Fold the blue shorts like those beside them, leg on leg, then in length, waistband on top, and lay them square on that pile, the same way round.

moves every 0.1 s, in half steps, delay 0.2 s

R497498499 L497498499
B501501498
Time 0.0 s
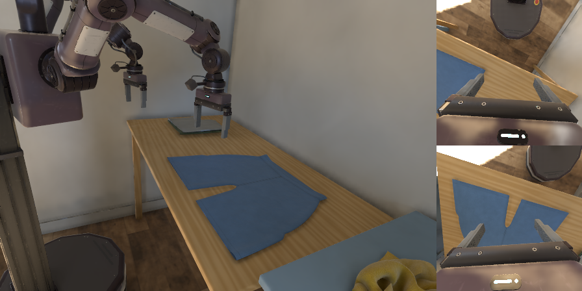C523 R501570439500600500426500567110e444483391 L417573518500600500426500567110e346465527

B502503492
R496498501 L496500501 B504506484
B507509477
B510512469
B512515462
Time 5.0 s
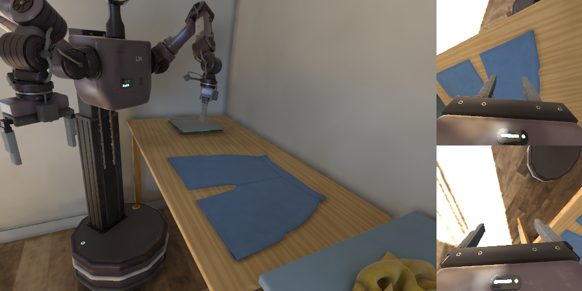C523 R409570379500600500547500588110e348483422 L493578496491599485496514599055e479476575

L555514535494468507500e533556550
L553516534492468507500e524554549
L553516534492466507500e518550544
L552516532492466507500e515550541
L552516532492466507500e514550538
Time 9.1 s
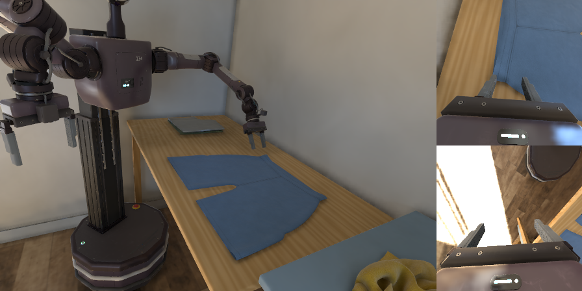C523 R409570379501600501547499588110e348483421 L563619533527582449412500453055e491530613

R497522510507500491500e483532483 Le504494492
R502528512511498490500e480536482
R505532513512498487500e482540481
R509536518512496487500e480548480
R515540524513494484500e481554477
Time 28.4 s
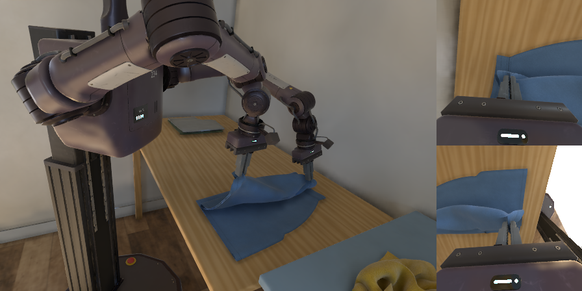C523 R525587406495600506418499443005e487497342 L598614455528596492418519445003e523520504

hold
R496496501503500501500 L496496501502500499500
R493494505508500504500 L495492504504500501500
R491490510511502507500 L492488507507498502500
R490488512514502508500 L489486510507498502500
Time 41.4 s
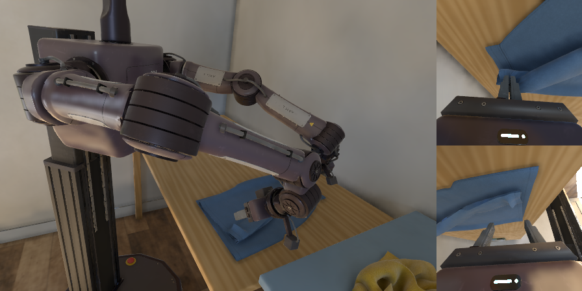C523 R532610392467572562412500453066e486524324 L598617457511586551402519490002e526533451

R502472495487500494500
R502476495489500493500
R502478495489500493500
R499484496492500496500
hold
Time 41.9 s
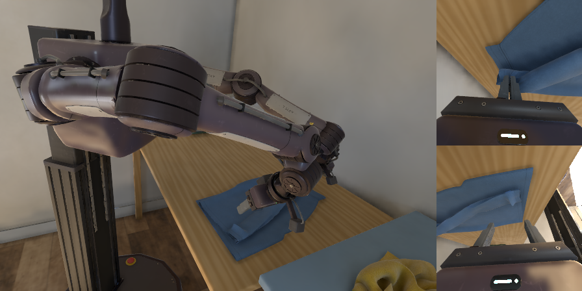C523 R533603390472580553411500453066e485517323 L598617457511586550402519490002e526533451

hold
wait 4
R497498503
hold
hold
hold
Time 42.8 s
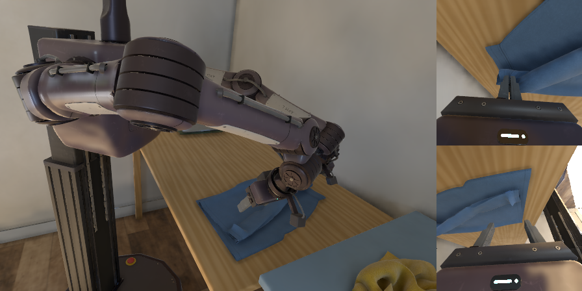C523 R533602390473581551411500453066e484514323 L598617457511586551402519490002e526533451

R499500515499500496460
R501500532497502492460
R503502548497502491460
R506504562496502489500
R511506577493504486500
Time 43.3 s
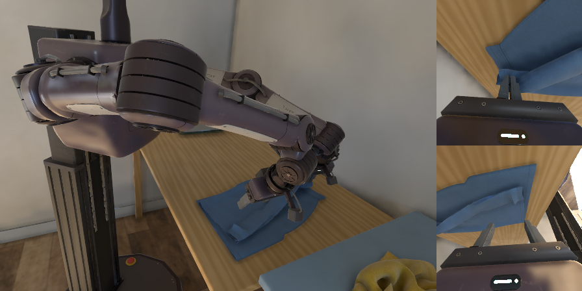C523 R534602394476583551411502454066e485515324 L598617457511586551402519490002e526533451

R516508586491504482460e527504545
R519512587492504479461e528502554
R521516582492504479500
R526516576492504479500
R527518569493506481500
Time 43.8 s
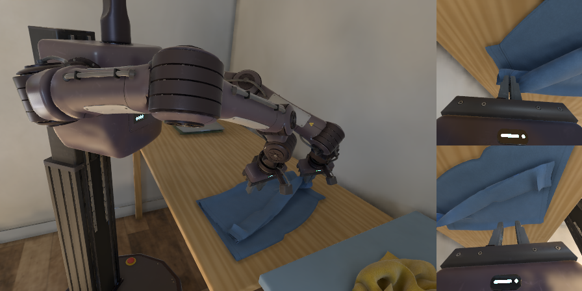C523 R538605416491589545411513456018e491516333 L598617457511586550402519490002e526534452

R527522563493506481500
R529524557492504479500
R529524549492504479500
R527526545492504479500
R527528539492504479500
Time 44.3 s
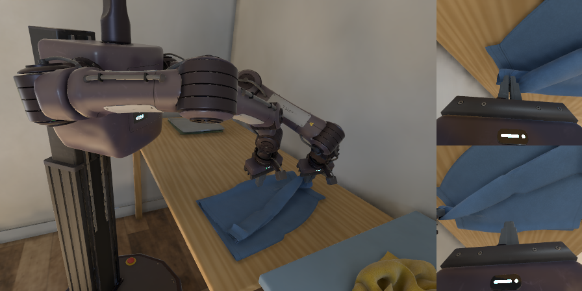C523 R547611434509592538413526458000e497519349 L598617457511586550402519490002e526533452

R528528535492504479500e507514555
R527528526492504479500
R523528523492504479500
R519532517493504481500
R517532511493504481500
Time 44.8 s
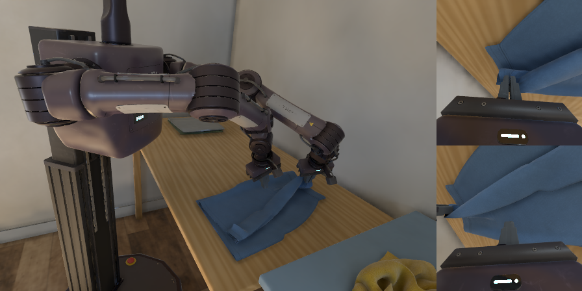C523 R555619444527591531417539459000e499523363 L598617457511586550402519490002e526534452

R513526506494504483500e502536518
R508522504495504485500e503536509
R502518499496504489500e502524506
R499512498497502492500e501518502
Re499514503
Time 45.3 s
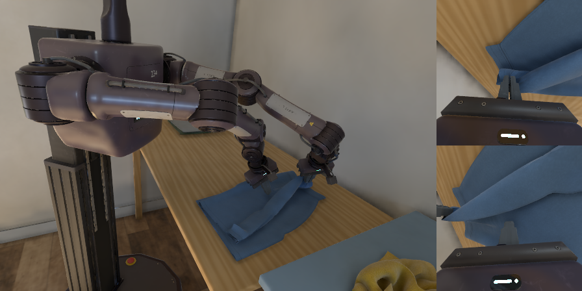C523 R559627446542587524423548459000e500530370 L598617457511586550402519490002e526533451

hold
R497498499
hold
hold
hold
R497498497
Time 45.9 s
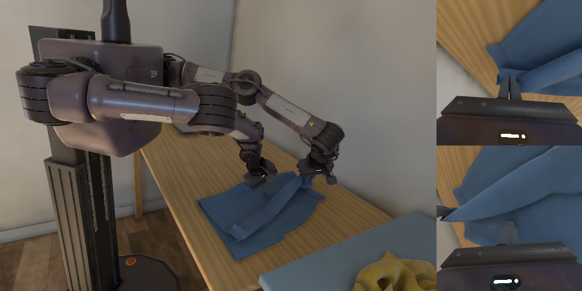C523 R559629446544587523423550459000e500533370 L598617457511586550402519490002e526533451

hold
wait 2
R500498494
R503498490
R505498485
R508498480
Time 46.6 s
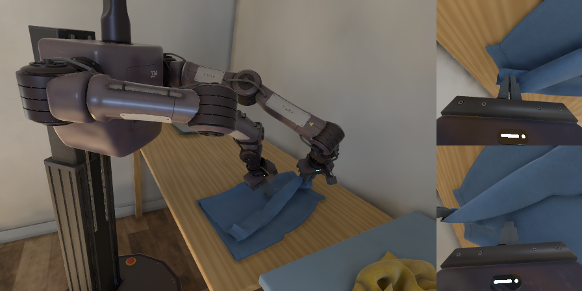C523 R560629445544587523423550459000e500533370 L598617457511586550402519490002e526533451

R510498475
R513496472
R512496470
R512498470
R512498470502500499500
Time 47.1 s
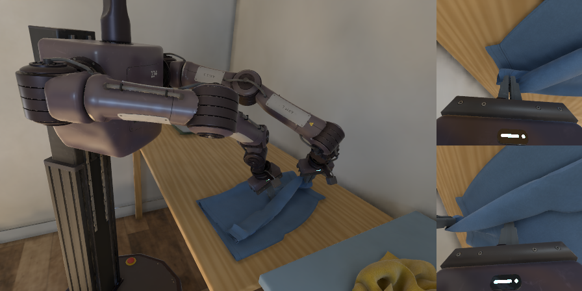C523 R563628439544587523423550459000e500532366 L598617457511586550402519490002e526533451

R514498469
R514498469
R514498469
R512498470
R512498470
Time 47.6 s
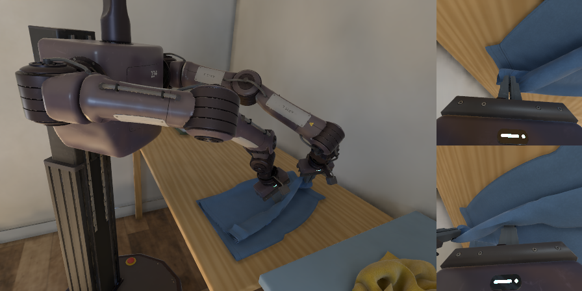C523 R567628431544586524423550460000e500532360 L598617457511586550402519490002e526533451

R514498469
R514498469
R512498470e500496489
R512498470
R512498470
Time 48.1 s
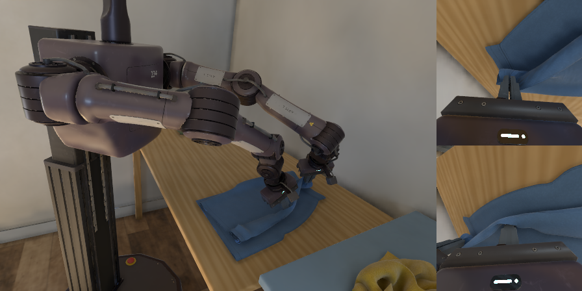C523 R571628423544586524423550460000e499531356 L598617457511586550402519490002e526533452

R512498470
R510498475
R508498480
R505498483
R502498489
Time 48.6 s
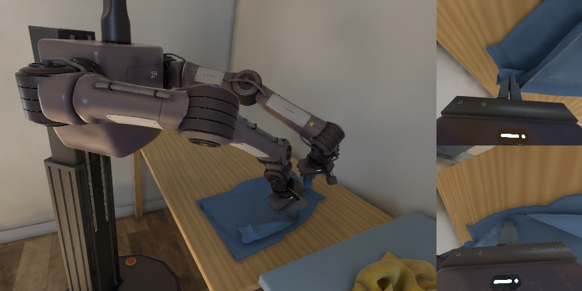C523 R575628416544586523423550460000e499530352 L598617457511586550402519490002e526533452

hold
R499498498
hold
hold
hold
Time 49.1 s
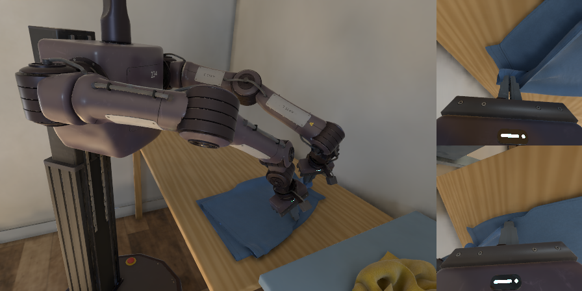C523 R576628414544586523423550460000e498531351 L598617457511586550402519490002e526533452

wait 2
L492498503500500500540
L492498503500500500540
L492498503500500500540
L492496501500500500540
L492496501500500500540
L492496503500500500540
L492498503500500500536
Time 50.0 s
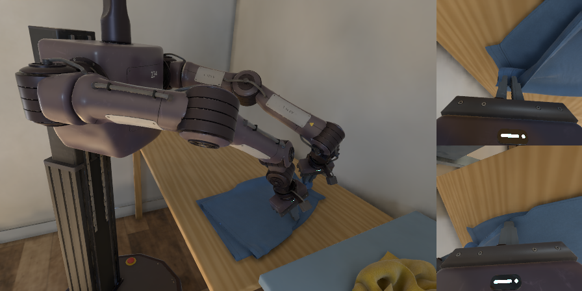C523 R576628414544586523423550460000e498531351 L598617457511586550402519489015e526534451

hold
hold
hold
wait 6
L491494503499498498500
L489490504496496495500
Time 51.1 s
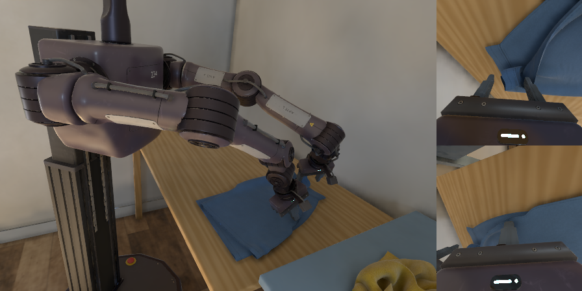C523 R576628414544586523423550460000e498531351 L598617457511586550402518489066e526534451

L489484504492492495500
L488478502487486494500
L487476500484484491500
L487474498484484491500
L487474500484484491500
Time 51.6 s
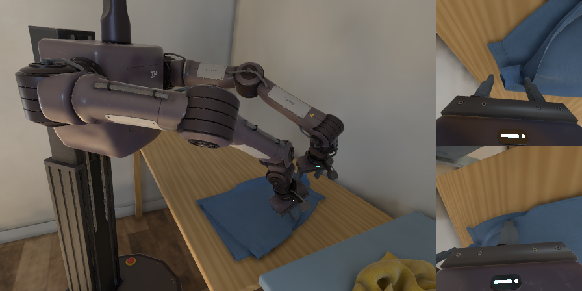C523 R576628414544586523423550460000e498531351 L597614457511588546404521482066e528527459

L487474500484484491500
L487474500484484491500
L489474500485484493500
L491476499487486494500
L492480496489490493500
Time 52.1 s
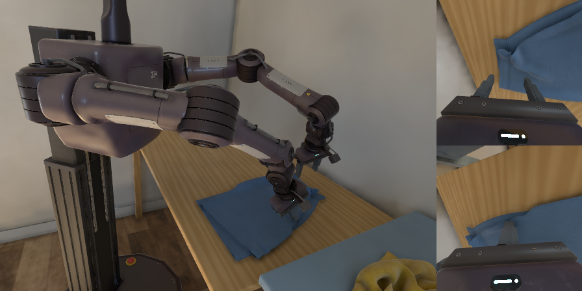C523 R576628414544586523423550460000e498531351 L594608457513593533410526464066e528517474

R497498499 L493488498494494496500
hold
hold
L496498499500500500500
L496498499
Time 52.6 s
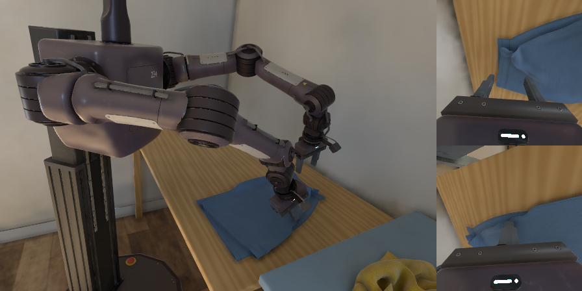C523 R576628414544586523423550460000e498531351 L593604457515595527415526455066e527514481

hold
hold
hold
L499500496
L501500496
hold
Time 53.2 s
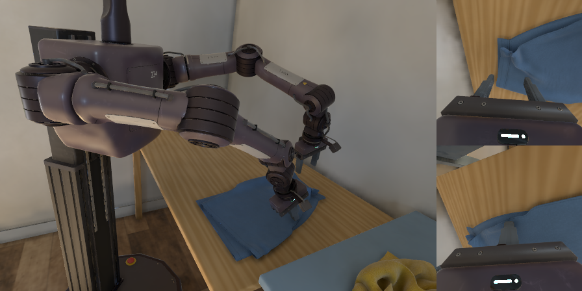C523 R576628414544586523423550460000e498531351 L593604457515595527415526455066e527514482

hold
hold
R497492497498500501500
R493486494497500503500
R490480489496500506500
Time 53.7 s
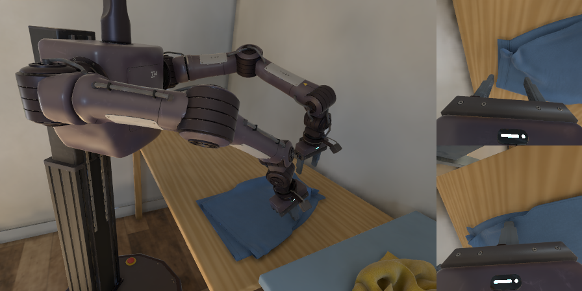C523 R576628414544587523423550460000e498531351 L594604457515595527415526455066e527515481

R485476482494500507500
R476474475491502510500
R468474465490502512500
R460478455490500512500e492466484
R456482450489500510500e490468478
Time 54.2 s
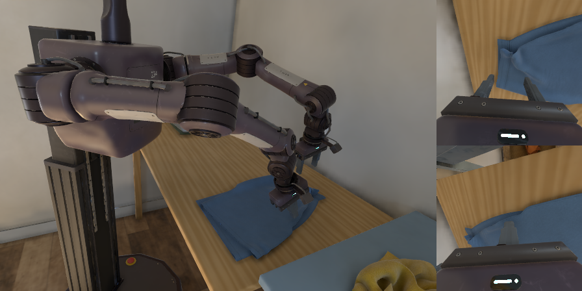C523 R572623410538591517420542457000e498526350 L594604457515595527415526455066e527515481

R452486445489502510500
R452488443490502512500
R449496442490502512500
R448500440490500512500
R449504442490500512500
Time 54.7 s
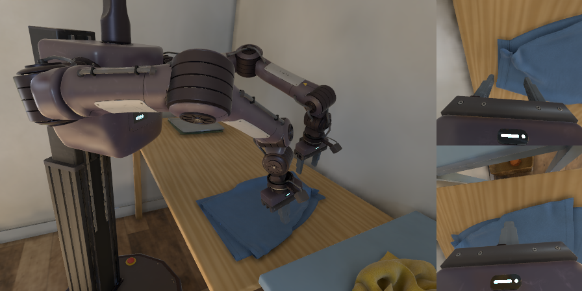C523 R560619395528596508416529455000e495517343 L594604457515595527415526455066e527515481

R452506443490502512500e489486481
R453514447490502512500
R456518450489500510500
R463522456489500510500
R469524462490502512500
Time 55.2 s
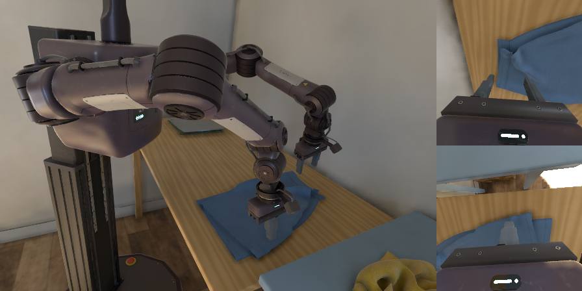C523 R547621380518598498413515453000e491514336 L594604457515595527415526455066e527515481

R478526474491502512500
R486524484493500509500
R493520492493500505500
R496514495495500504500
R497506497
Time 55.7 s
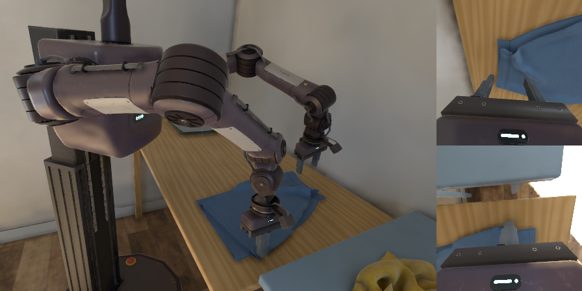C523 R541628373508599490412502453000e492516336 L594604457515595527415526455066e527515481

hold
hold
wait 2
R498502501
hold
R497502499
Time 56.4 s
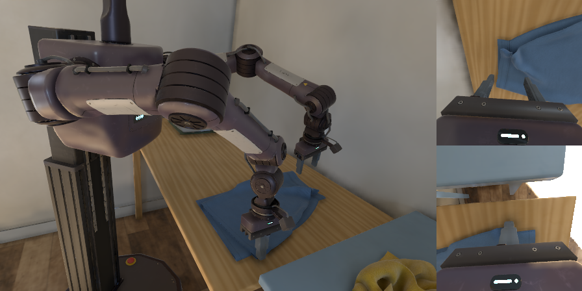C523 R541630372507599488412500453000e493517337 L594604457515595527415526455066e527515481

R497502499
R497504499
R497504499
hold
R499502498
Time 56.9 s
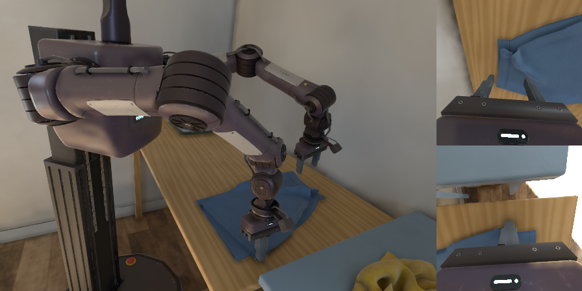C523 R541631372507599488412500453000e493518338 L594604457515595527415526455066e527515481

R500502500
R496504499
R493504498
R490502497
R488504496
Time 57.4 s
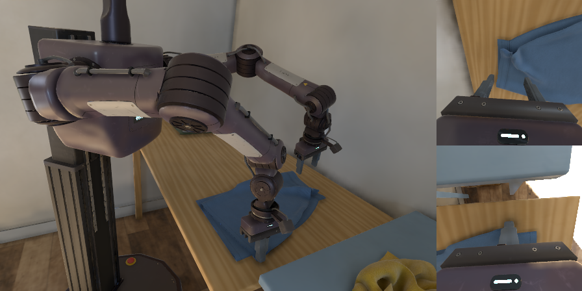C523 R541632372507599488412500453000e493519338 L594604457515595527415526455066e527515481

R483504495
R480502492
R480502492
R480504492
R478504493
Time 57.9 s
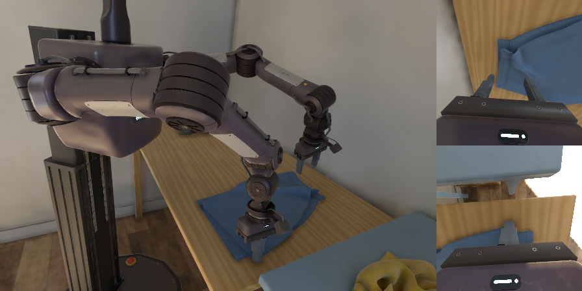C523 R538632371507599488412501453000e492518336 L594604457515595527415526455066e527515481

R478502493
R478502493
R480504492
R480504492
R478504493
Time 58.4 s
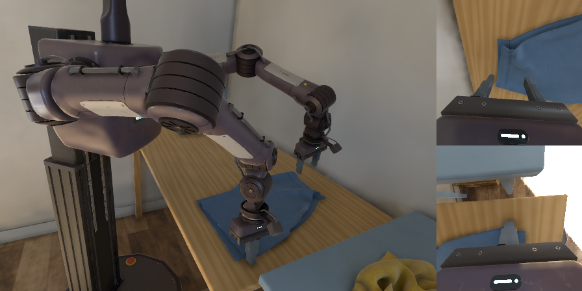C523 R534632370507599488412501453000e491518333 L594604457515595527415526455066e527515481

R478502493
R480504492
R483504494
R485502495
hold
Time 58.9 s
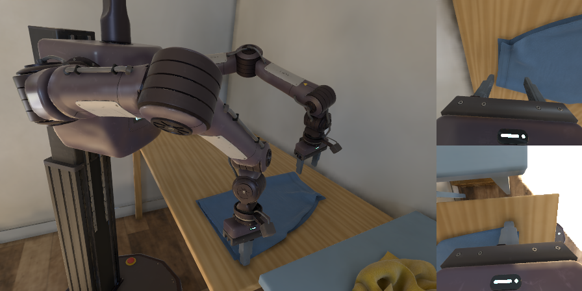C523 R530632369507599489412501453000e489517330 L594604457515595527415526455066e527515481

hold
hold
R495498498 L488500496498500501505
R495494498500502500500 L477502489498502501500
R497486499501504502500 L467502484496504501500
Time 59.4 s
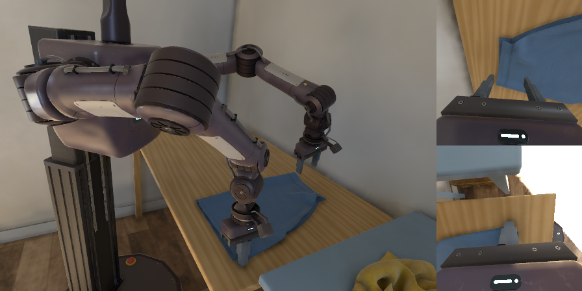C523 R529632368507599488412501453000e489517329 L593604457514595527415526455066e527515481

R500478500503504501500 L457502482495504504500
R503472501503506501500 L445506478493506505500e495488517
R503472503503506501540 L437510474493506505500e495486515
R506474504504506501540 L435508473493506505500
R506474504505506502540 L436508470494508507500
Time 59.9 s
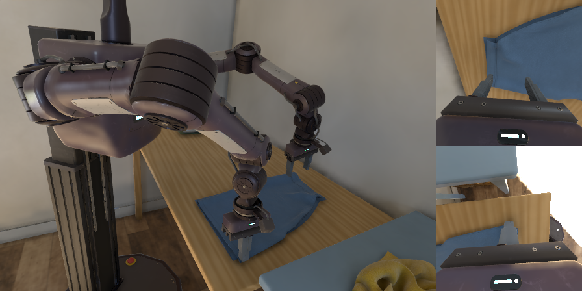C523 R529627368505599490410500457000e488515328 L582606451513597522412521458071e526512486

R510474505503508501540 L436508470492508507500
R511478507503508501540 L434508471491506505500
R512480509503506501540 L435508473493506505500
R512482509503506503539 L437508472493508505500
R515482507505506502500 L436510470491508505500
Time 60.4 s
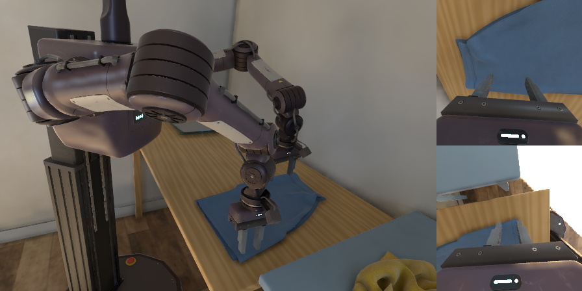C523 R532621370503600493407500463039e487513328 L565609444509599514408514462071e525512493

R516484509504506501500 L435510473492506507500
R519486510503506501500 L437508472494506507500
R519488512503506501500 L436508470493508505500
R521490511503506501500 L436510470491508505500
R523492511504508501500 L437508472491506505500
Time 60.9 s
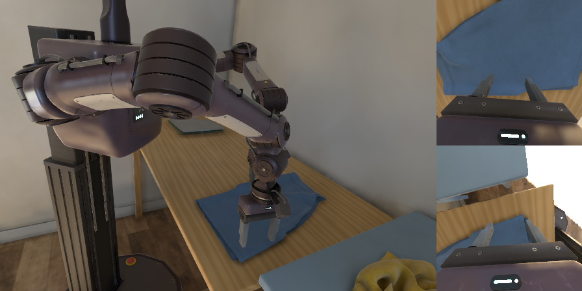C523 R537616373501600496405500468071e488512330 L548611436505600507406507468071e524513496

R521494511504506501500 L444508476493506505500
R517494511503504501500 L452506479495506504500
R514496508 L465504485497504503500
R508498505500502500500 L475502490497502503500e502498493
R503498503 L485500495
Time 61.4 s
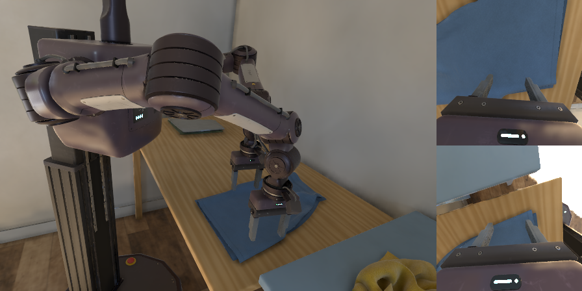C523 R543615376500600499404499473071e490513334 L533614429501600501404501474071e525516496

hold
hold
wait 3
L500500500
hold
hold
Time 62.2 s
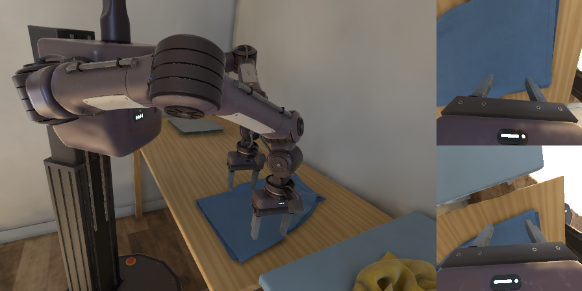C523 R544615376500600499403499474071e491513335 L531614428500600500403500474071e525515496

L497498499
hold
B501500501
B504502511
B511505528
B518508545
R504502505 B522510555
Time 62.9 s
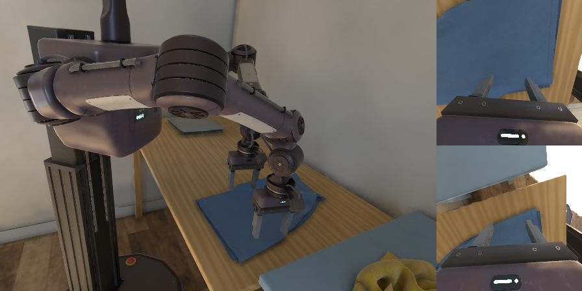C523 R546614379500600499404500472071e493513336 L532614430500600500404500472071e525515497

B522510556
R496498501500500500500 B520508548
B513505533
B505502514
hold
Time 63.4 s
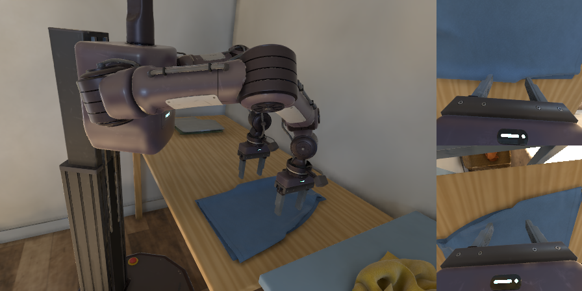C523 R566615407499600499411499454071e520513353 L542615454500600499411499454071e521516517

hold
hold
hold
hold
hold
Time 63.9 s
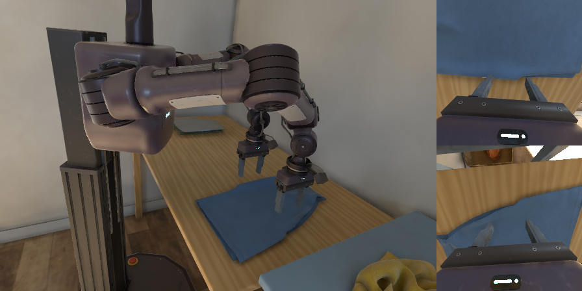C523 R565615407500600499412500453071e523513355 L541614455500600500412500453071e520515520

hold
hold
hold
R497506499 L497506499
R498516501 L499516498
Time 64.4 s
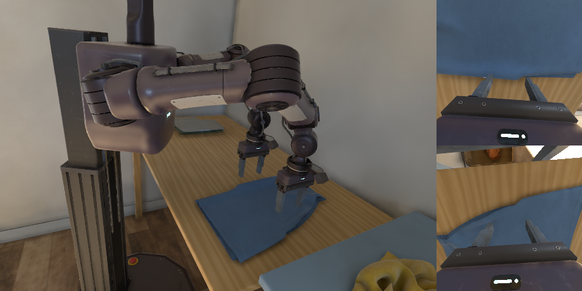C523 R566615408500600499412499453071e523513355 L541614455500600500412500453071e520515520

R498524501 L499524498
R497528499 L499528496
R497530499 L499530496
R498530501502500499500 L497530497
R496530501 L497530497
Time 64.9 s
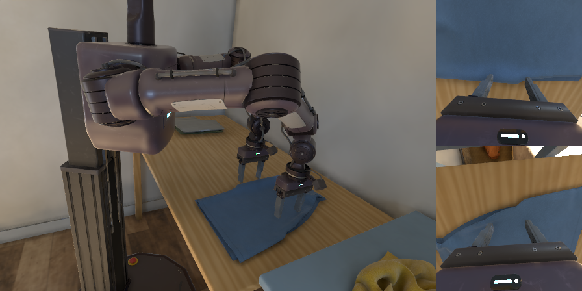C523 R566621408500600499412499453071e524516356 L541620455500600500412500453071e521518518

R497528499 L499528496
R497524499 L499524498
R498516501 L497518499
R497508499 L497508499
hold
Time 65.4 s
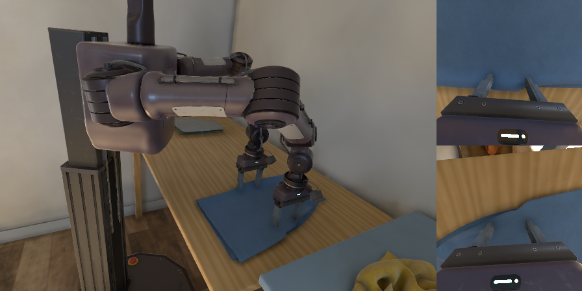C523 R566628408500600500412500453071e525521357 L541628454500600500412500453071e523523517

R497498499
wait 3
R497500499 L498500501
R497504499 L498504501
R497506499 L497506499
R499506498 L499506498
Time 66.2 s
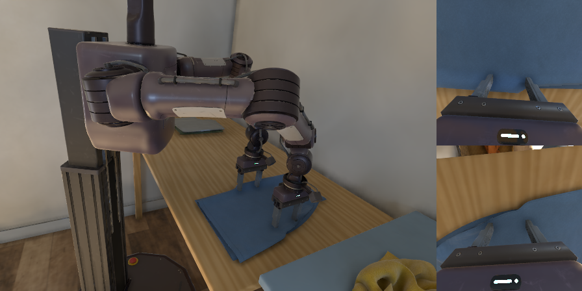C523 R566629408500600500412500453071e525522357 L541629454500600500412500453071e523523516

R499506498 L497504499
R498506501 L497504499
R496506501 L497504499
R496506499500500500497
R497508499500500500490 L498502501
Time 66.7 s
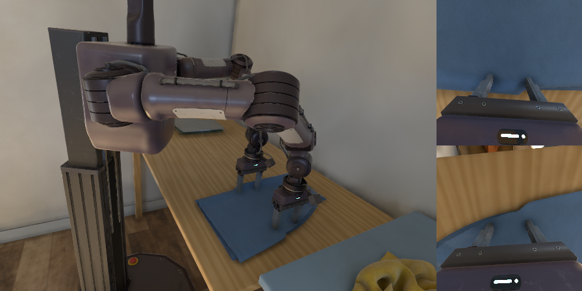C523 R566631408500600500412500453071e525524358 L541630454500600500412500453071e524524516

R497508499500500500497
R496506499500500500504 L497502499
L499502498
L499502498500500500490
R497506499501500502492 L497502499500500500490
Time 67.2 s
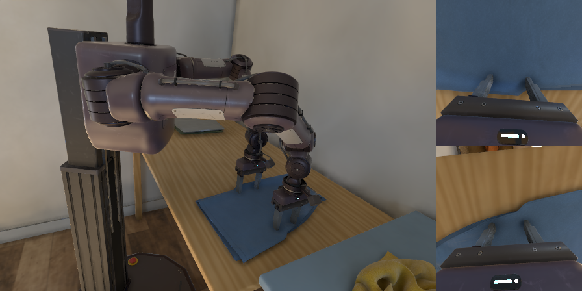C523 R566632408500600500412500453061e525524358 L541631454500600500412500453071e524525516

L500502500500500500490
R496508499500500500500 L500504500
hold
R497506499
R497506499 L497504499500500500503
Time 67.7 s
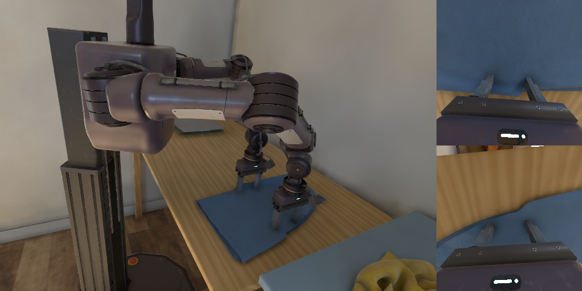C523 R566632408500600500412500453065e525524358 L541632454500600500412500453062e524525516

hold
R497506499500500500494 L498504501500500500491
hold
hold
hold
